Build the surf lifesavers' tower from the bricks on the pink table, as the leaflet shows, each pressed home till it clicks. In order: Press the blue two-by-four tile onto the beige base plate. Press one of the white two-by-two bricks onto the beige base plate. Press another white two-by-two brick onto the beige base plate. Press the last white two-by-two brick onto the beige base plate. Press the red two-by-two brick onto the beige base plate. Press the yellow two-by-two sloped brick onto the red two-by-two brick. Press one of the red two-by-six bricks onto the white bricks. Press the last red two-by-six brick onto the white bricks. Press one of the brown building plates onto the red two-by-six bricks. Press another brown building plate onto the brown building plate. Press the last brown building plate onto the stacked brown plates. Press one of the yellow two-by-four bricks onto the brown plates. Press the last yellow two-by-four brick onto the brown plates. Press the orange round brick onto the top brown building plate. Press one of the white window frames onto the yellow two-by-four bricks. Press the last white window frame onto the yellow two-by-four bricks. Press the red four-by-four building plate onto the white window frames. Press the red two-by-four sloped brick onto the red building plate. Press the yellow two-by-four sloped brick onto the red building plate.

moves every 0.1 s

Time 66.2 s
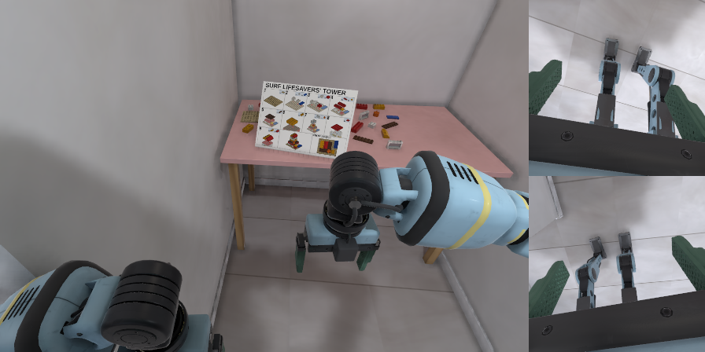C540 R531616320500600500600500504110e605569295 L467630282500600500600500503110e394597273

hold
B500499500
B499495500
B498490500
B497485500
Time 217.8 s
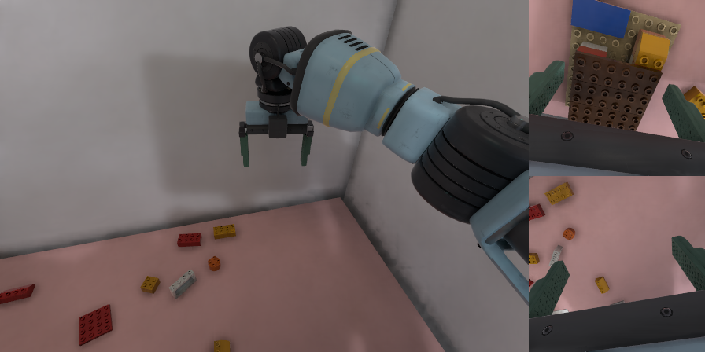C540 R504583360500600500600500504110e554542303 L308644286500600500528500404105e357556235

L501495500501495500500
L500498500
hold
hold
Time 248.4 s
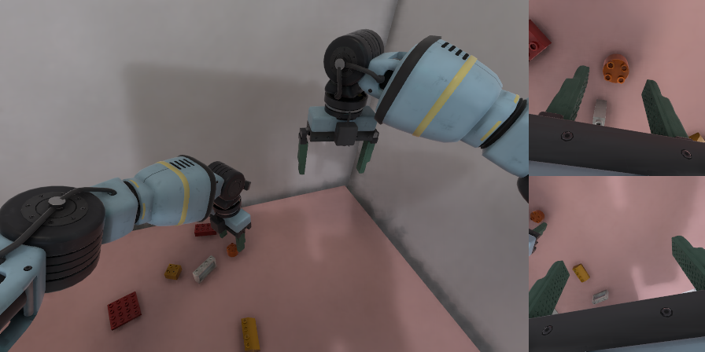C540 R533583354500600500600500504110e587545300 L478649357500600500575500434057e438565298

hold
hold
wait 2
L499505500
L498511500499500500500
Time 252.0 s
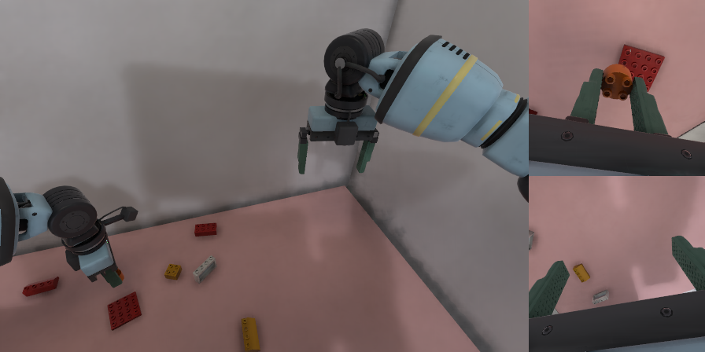C540 R533583354500600500600500504110e587545300 L413640324500600500557500418030e375547272

L444498471500505501500
L444496473500506501500e469505452
L443498472500506500500
L443498472500506500500
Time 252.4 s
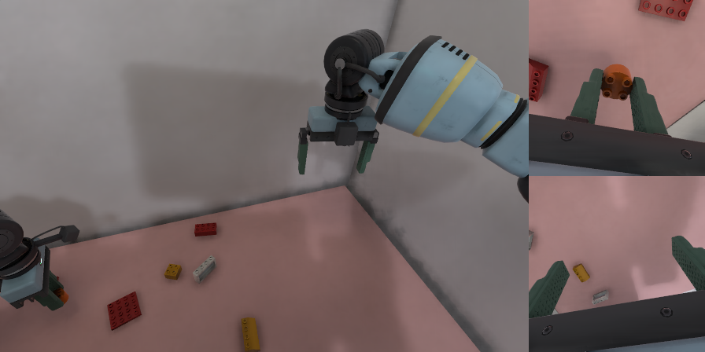C540 R533583354500600500600500504110e587545300 L388639312501600500550500413030e362549251

L444497473500506501500
L444497472500506501500
L444497472500505500500
L443497472500505500500
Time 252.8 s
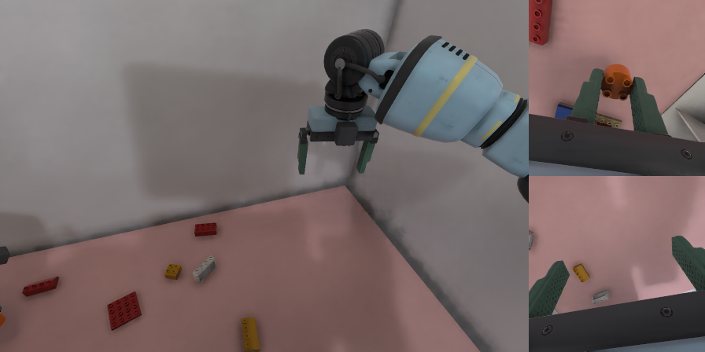C540 R533583354500600500600500504110e587545300 L364637300500600500543500409030e355550232

L443497472500506501500
L444498472500506501500
L445497473500506500500
L445498473500506500500
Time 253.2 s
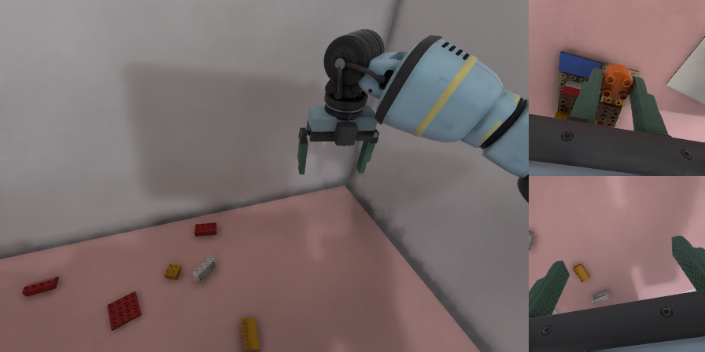C540 R533583354500600500600500504110e587545300 L340636289501600500534500406030e354551220

L451499476500505501500
L459501479500504501500
L472502486500503501500
L484502492500502500500
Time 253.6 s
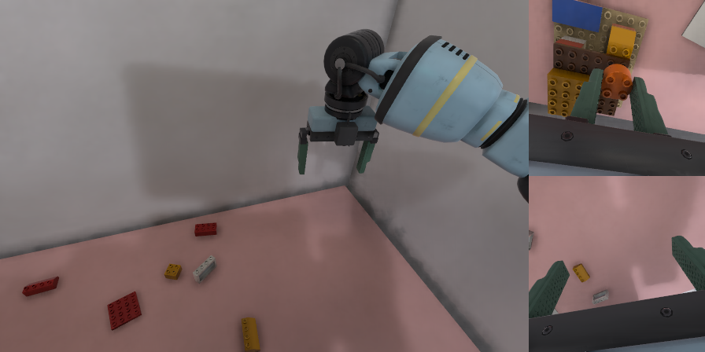C540 R533583354500600500600500504110e587545300 L325637281500600500529500404030e354551216

L493501497
hold
hold
hold
L501513501499500501500
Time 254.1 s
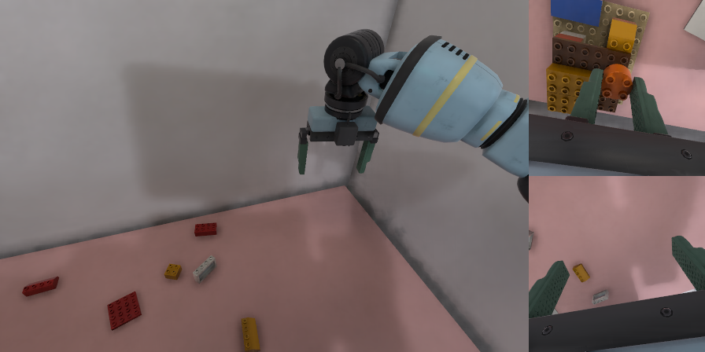C540 R533583354500600500600500504110e587545300 L324637280500600500528500404030e354551216

L501524501
L500521501499500500500
L499510500
L500502499
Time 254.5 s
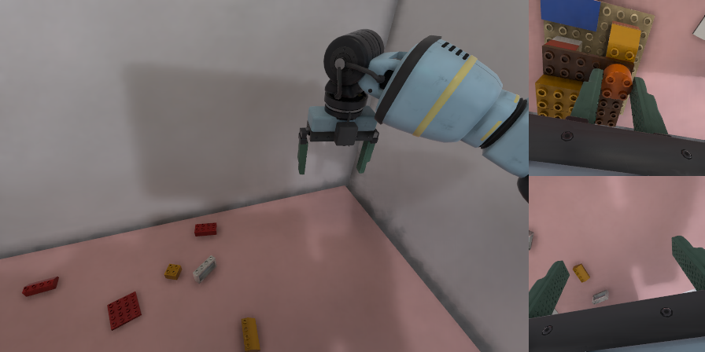C540 R533583354500600500600500504110e587545300 L324644281500600499528499404030e354552220

L501499497
L501500500
L501500503
L499500503
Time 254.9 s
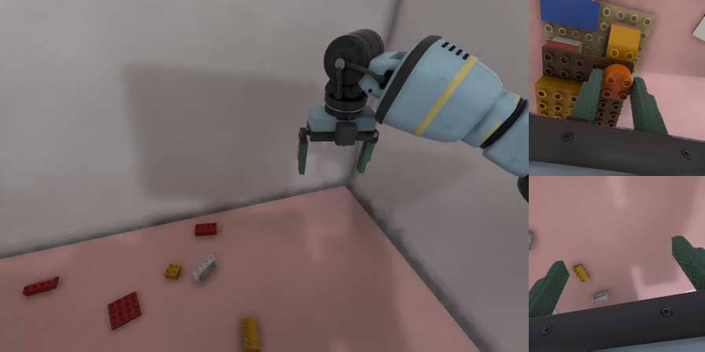C540 R533583354500600500600500504110e587545300 L324644281500600499529499404030e354552220

L497500500
L499500498
L501501497
L502507497
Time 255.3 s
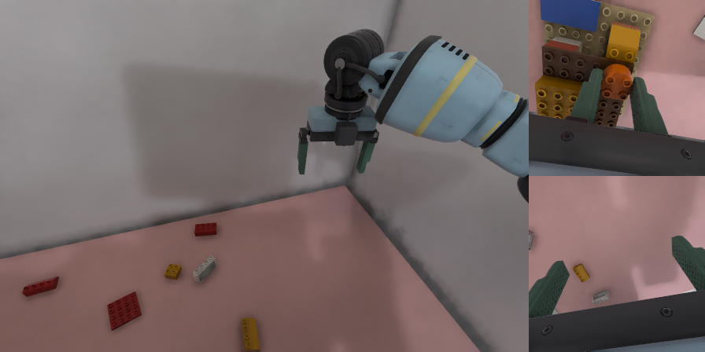C540 R533583354500600500600500504110e587545300 L324644280500600499528499404030e354552220

L501513498
L501512498499500500500
hold
L500506498
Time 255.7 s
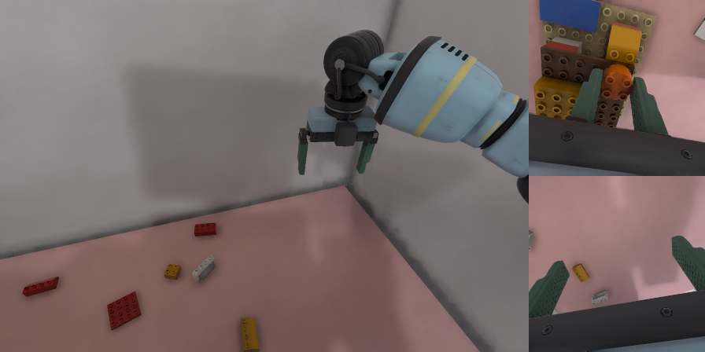C540 R533583354500600500600500504110e586545301 L324645281499600499529500404030e353552221

L500502498
L500501498
hold
hold
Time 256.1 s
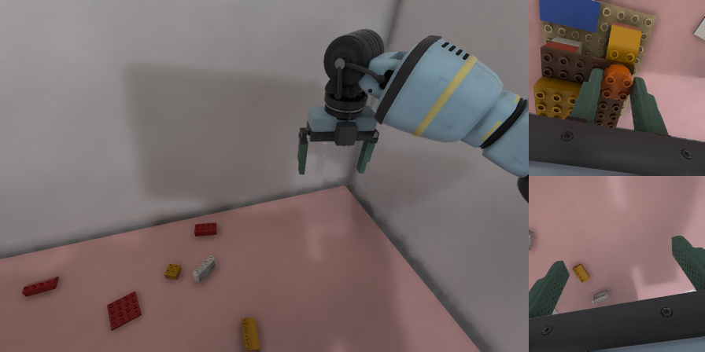C540 R533583354500600500600500504110e587545300 L324645280499600499529499404030e354552220

hold
L501500500499500500540
L501499500499500500540
L500496500500500499540
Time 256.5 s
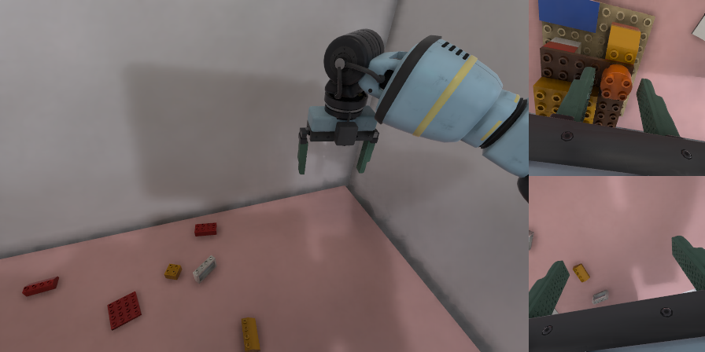C540 R533583354500600500600500504110e587545300 L324645280499600498529499404046e354552220

L500492500500500499540
L503485501500499500530
L508479504500496500500
L519479508500491500500
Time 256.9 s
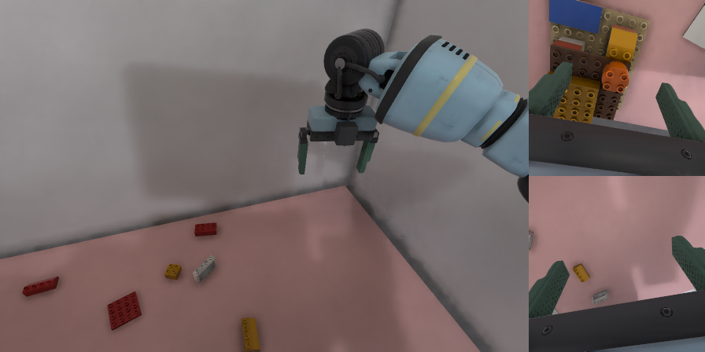C540 R533583354500600500600500504110e587545300 L327638281500600499533499406090e354551217

L531483514500486500500
L544490520500480500500
L553497523500475500500
L559502525500473500500
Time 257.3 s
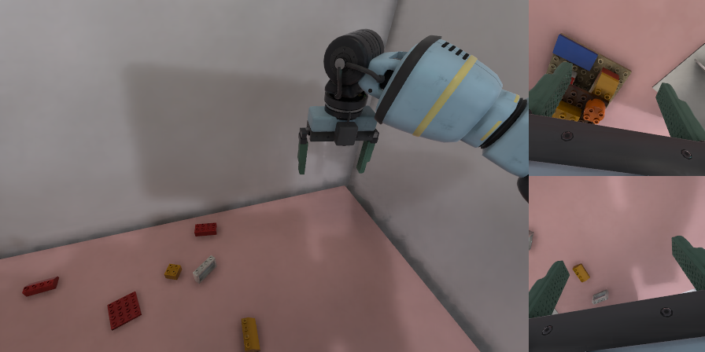C540 R533583354500600500600500504110e587545300 L347634290499600499560500420090e354551217

L560504526500472500500
L560505526500472499500
L560504527500472499500e504499534
L560504527500472500500e507498540
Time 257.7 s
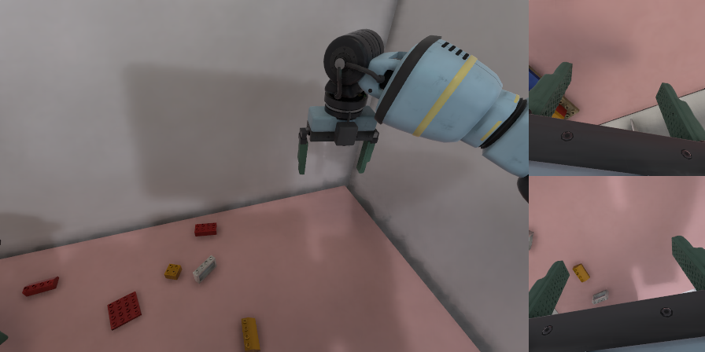C540 R533583354500600500600500504110e587545300 L372636301499600499587500451090e355551230

L559503527500472500500e510499542
L561504525500471499500e513501543
L561504526501471499500e517502545
L560505526500472500500e521503547
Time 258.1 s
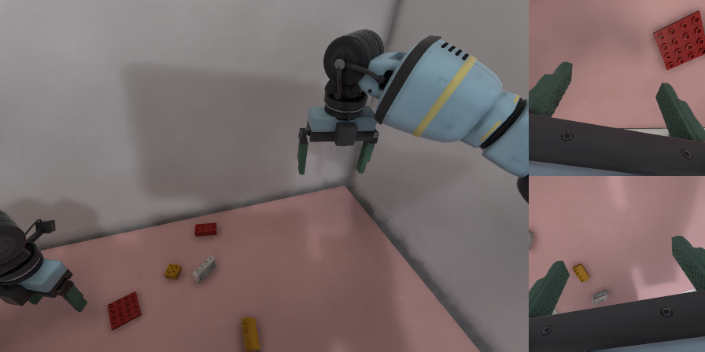C540 R533583354500600500600500504110e587545300 L398638312499600499600501491090e361552249

L559504526500472500500e525504547
L560504526500472499500e529505546
L559503526501472499500e533506544
L560504526501472500500e537507543
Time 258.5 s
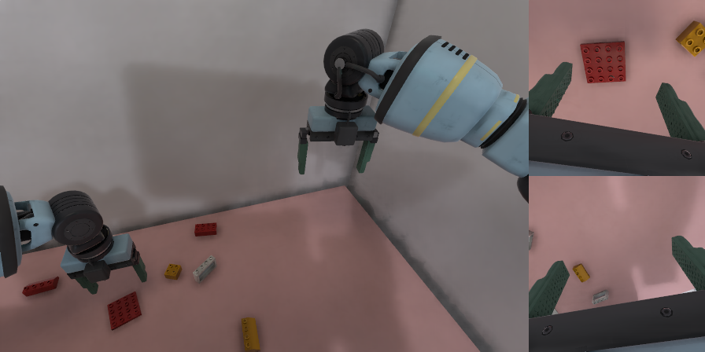C540 R533583354500600500600500504110e587545300 L424640323500600499595501532090e373554269

L560504526500472500500e541509540
L560504525500472499500e544510537
L559504526501472499500e546509533
L554507523500475500500e546511528
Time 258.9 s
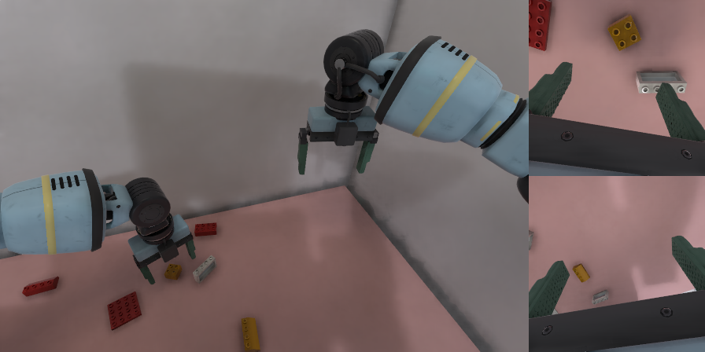C540 R533583354500600500600500504110e587545300 L449642334500600499574501567090e392558286

L547507521501478500500e543510522
L534507515501484500500
L521506509501490500500
L509504504500495500500
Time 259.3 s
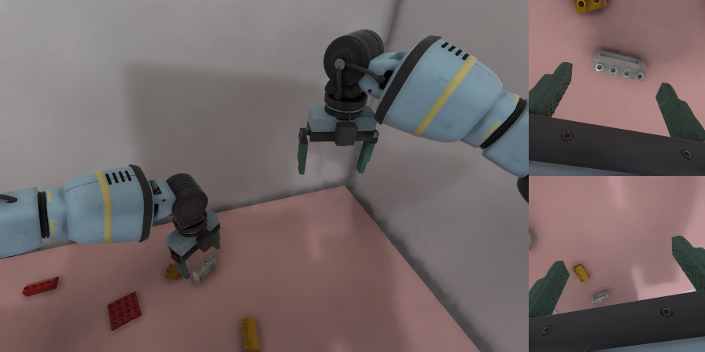C540 R533583354500600500600500504110e587545300 L462645340499600500559501581090e407562293

hold
hold
hold
L499507501500501499500
L498515502500502499500
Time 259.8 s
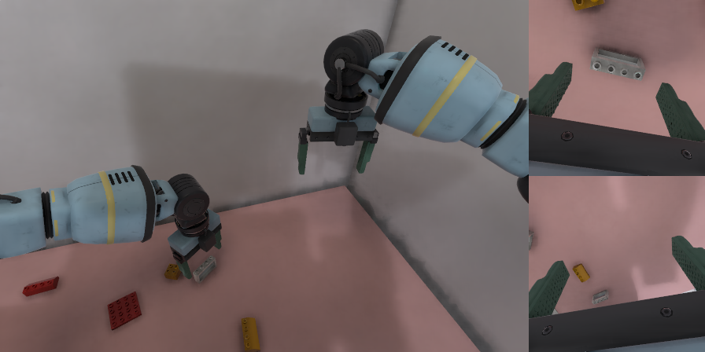C540 R533583354500600500600500504110e587545300 L462646340500600500558500581090e408563293

L498524502500502500500
L499527502
L499523500
L499515500
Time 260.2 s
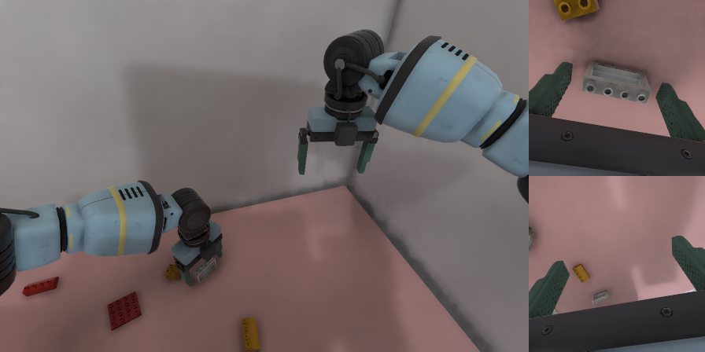C540 R533583354500600500600500504110e587545300 L462655340500600499560501580090e410569292

L500507500
hold
hold
L500500500500500500460
